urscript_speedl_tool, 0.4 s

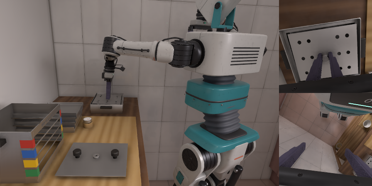R 348 69 1094, 0 100 0, -89 0 -46, 128. L -192 390 1128, -5 100 -5, 6 -4 -100, 21. Base. Camera 460, 1 30 95, 100 -4 0

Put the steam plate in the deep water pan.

speedl(in_tool([0.000, 0.000, 0.000, 0.00, 0.00, 0.00]), a=5) # right
rq_move(0) # right
speedl(in_tool([0.007, -0.008, 0.027, 0.08, 0.10, 0.00]), a=5) # left
rq_move(255) # left
set_base([0.000, 0.000, 0.000])
